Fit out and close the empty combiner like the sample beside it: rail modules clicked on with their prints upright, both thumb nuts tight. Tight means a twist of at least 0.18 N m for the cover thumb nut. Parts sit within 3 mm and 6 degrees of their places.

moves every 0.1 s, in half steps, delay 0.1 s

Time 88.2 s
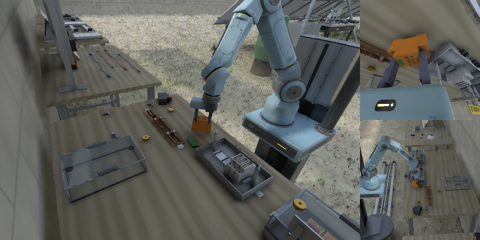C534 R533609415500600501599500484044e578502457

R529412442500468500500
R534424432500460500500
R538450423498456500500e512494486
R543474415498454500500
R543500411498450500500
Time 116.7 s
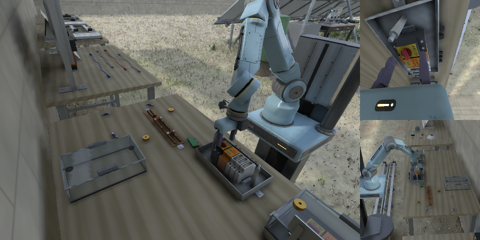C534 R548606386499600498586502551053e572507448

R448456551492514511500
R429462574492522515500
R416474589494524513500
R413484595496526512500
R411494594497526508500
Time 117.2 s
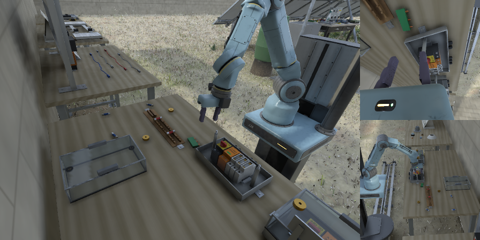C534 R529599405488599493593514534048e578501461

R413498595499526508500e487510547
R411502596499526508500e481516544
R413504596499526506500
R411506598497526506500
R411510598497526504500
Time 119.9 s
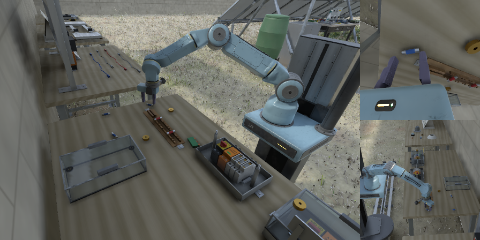C534 R469628474500600500595500469048e543543486

R498514500
R498508502
hold
hold
R500500500500500500482
hold
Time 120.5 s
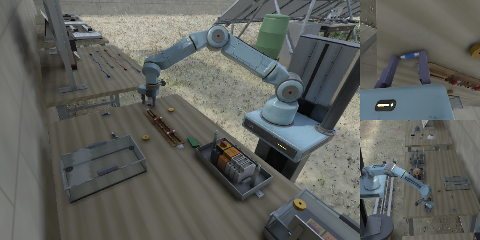C534 R469630474500600500595500468046e542545486

hold
hold
hold
hold
R500500500500500500490
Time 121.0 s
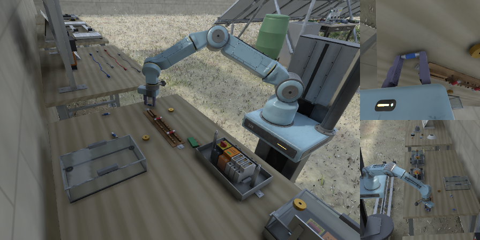C534 R469630474500600500595500468037e542545486

hold
hold
hold
hold
R500490500
R502478498
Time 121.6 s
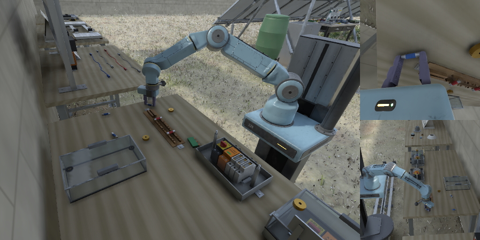C534 R469628474500600500595500468037e542544486

R510462487500496500500
R522452473500492500500
R544444446500488500500
R562440422500484500500
R572440409500480500500e546426472
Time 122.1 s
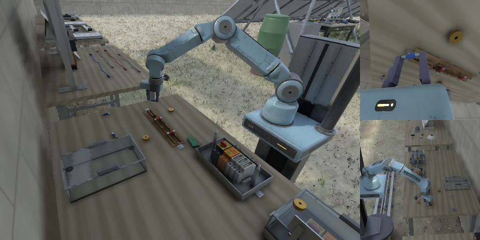C534 R479614460500600500598500479037e550530482

R572444411500480500500e546434472
R574450410500480498500e545440468
R576458406500480498500e541446466
R579468400500478500500e542452462
R579474404500478500500e538460461
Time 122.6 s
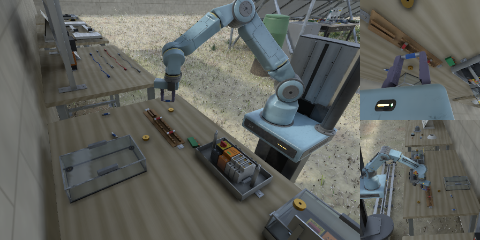C534 R500603435499600501600501498037e562514473

R577482404500478500500e532468460
R577486402500478500500
R581490399500478498500
R579494400498478498500
R581498401498478500500
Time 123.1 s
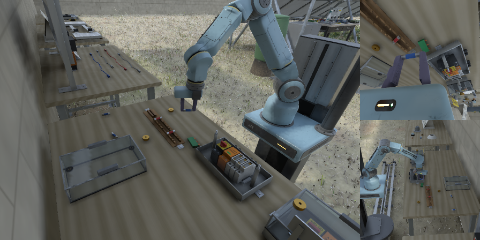C534 R522600409500600500598500519037e570507461

R579498402500478500500
R579500402500478500500
R577502402500478500500e505500452
R579504402500478500500e501504450
R579506400498478500500e500508443
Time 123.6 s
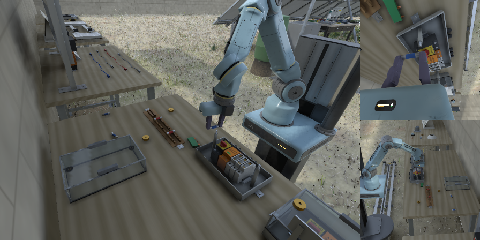C534 R542600385500600501593500537037e573506447

R577514404498480500500
R572520411500482500500
R559528426500484500500
R547530442500486500500
R530530464498492500500
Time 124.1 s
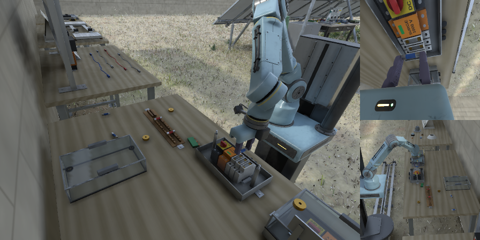C534 R560606364499600501586500552037e572510431

R515530480498496500500
R505520495
hold
hold
hold
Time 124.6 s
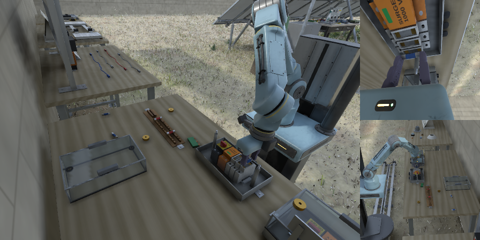C534 R562610361500600500585501553037e571513428

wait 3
R500502498
R502506498500502500500
R502510498
R502512498500502500500
R500512498
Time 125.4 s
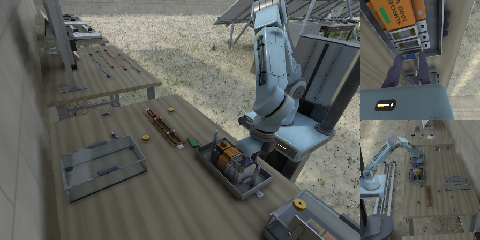C534 R562612361500600500585501552037e571513427

R500510500
R500510500
R500512500
R500512500
R500500500
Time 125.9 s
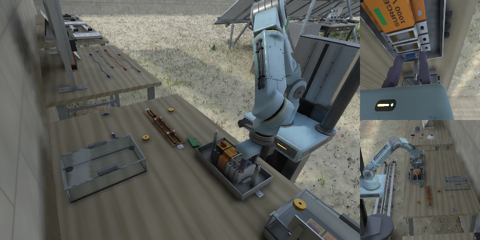C534 R562614361499600500586501552037e570514426

hold
hold
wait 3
R500500500500500500510
hold
hold
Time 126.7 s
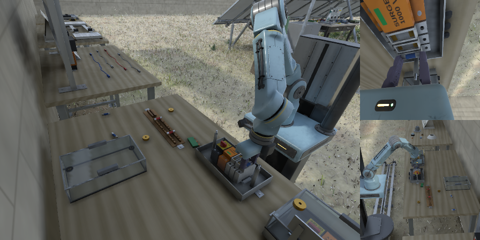C534 R562614361500600500586500552039e570514426

hold
hold
hold
R502494500
R504486503
R504480503
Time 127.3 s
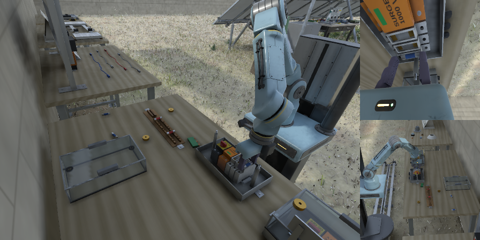C534 R562613361500600500585500552047e571513427

R500476502500502502500
R487472504498512502500
R474470510495526503500
R453482519493546505500
R435494527491564507500
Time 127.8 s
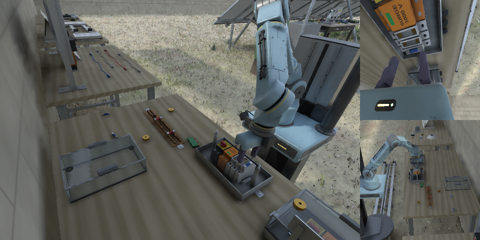C534 R557606363496600497594504534047e574509431

R425500531489572506500
R425500531487572506500
R425500529485574506500
R427500528483572506500
R427500530481570503500
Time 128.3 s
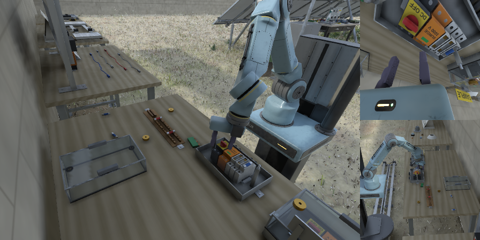C534 R539606370488599491596510473047e575507435

R425498531479572503500
R423500531480572501500e488504512
R425500529478572501500e484508512
R425500529476570499500e486508510
R425498529474570498500e487508506
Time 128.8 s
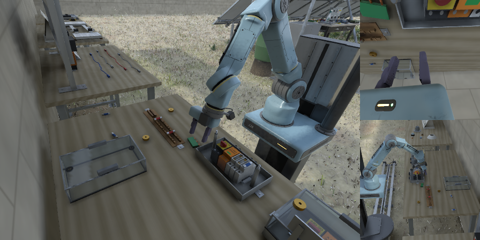C534 R518606378477596483558499418047e572509438

R425500531474568496500e483510506
R425500531472570496500e481512507
R427500530472568496500
R425498531471568494500
R423500531469568493500
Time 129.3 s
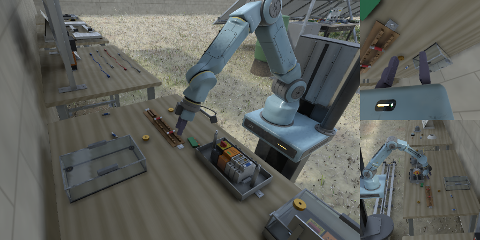C534 R496606387467591476491472405047e567512439

R425502531467566493500
R427504530465564491500
R425506531463564489500
R427508532461562488500
R427510530460562486500
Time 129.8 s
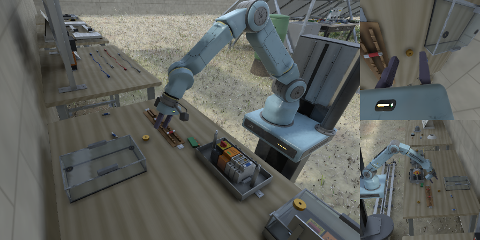C534 R477607394460587470441450436047e558520443

R427514530460560484500
R425518529458560482500
R427520532458558480500
R427522532457556480500
R429526530457554478500
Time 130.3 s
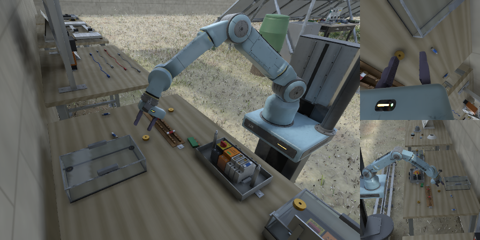C534 R458611402455581462413451498047e546532449

R427530532455554475500e454572528
R431530528457550476500
R435528529457548474500
R446522520465538479500
R455520520470532482500
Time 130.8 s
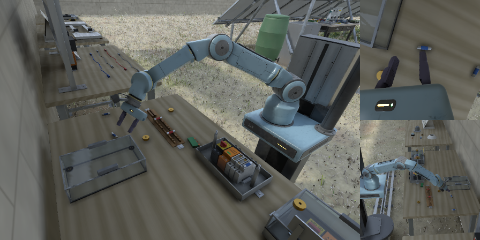C534 R438619410454574451419486557047e536552453

R465514515478524487500
R476510511485516490500
R487504506493508495500
hold
hold
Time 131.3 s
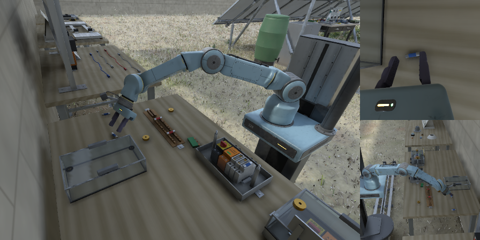C534 R432621412454572449426501568047e533560453

hold
hold
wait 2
R499514496
R497528492
R497532490
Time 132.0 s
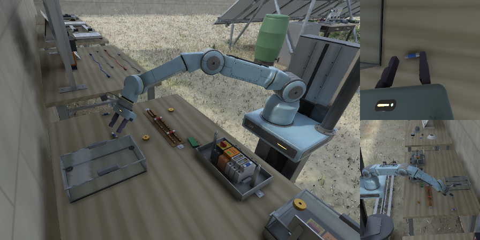C534 R432624411453572449426501568047e532562452

R501526492
R503518496
R502514498
R500508500
hold
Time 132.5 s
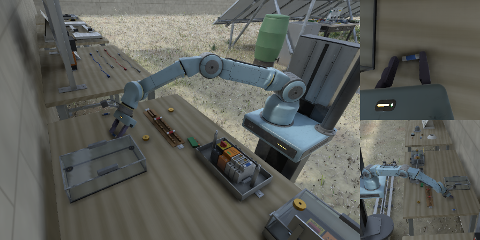C534 R432629410453572449426500568047e532565452

hold
R500500500502500500483
hold
hold
hold
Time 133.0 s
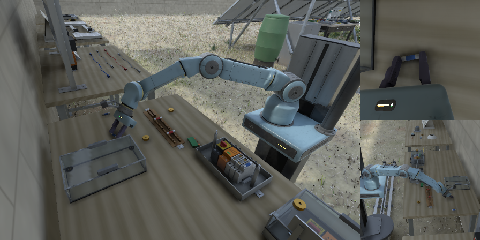C534 R432629410453572449426500568038e532565452

hold
hold
hold
R500500500498500500490
hold
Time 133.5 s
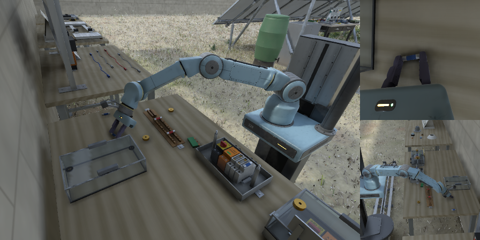C534 R432629410453572449426500568037e532565452

hold
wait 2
R500490500
R502478498502500500500
R511460496504498501500
R524446489506494501500
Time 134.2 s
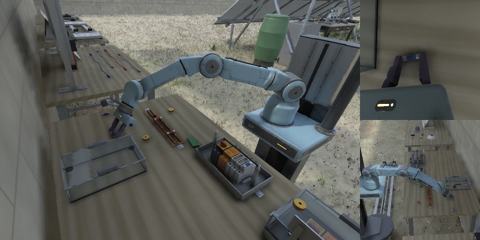C534 R433626410453572449426500567037e533561451

R548432479512488502500
R569428468520484503500
R586440462524480501500
R597458458526476500500
R602476454528474500500
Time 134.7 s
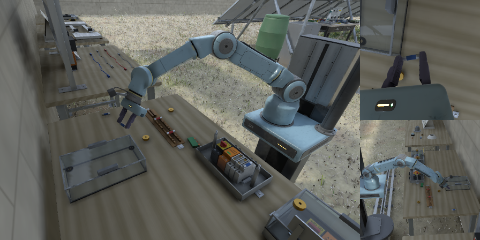C534 R452608402459580456416487553037e545535445

R602488454528472500500
R606496453527472498500e554442465
R606500455525472498500e552450465
R604502454525470498500e552456459
R604504452525470496500
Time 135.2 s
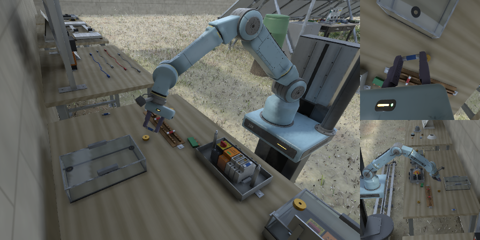C534 R480606390469589467406477525037e560519435

R602502454525470496500
R604502454523470495500
R604502454521470495500
R604502454521468493500
R606502453522468491500
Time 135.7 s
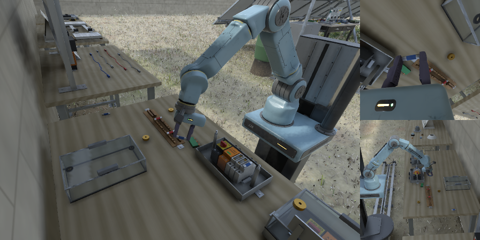C534 R508607378481596479403479493037e575511425

R604500452522468491500
R602502454520468491500
R604502454518468490500e538490475
R601500456516470490500e533492479
R593500459516472490500
